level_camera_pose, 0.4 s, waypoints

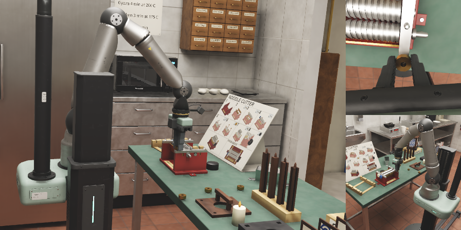R 51 448 1729, 0 100 0, 50 0 -87, 23. Camera 1407, 1 18 98, 100 -7 0
R513612682500600500550500413023

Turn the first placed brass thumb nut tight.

R513612682499600500581501442035
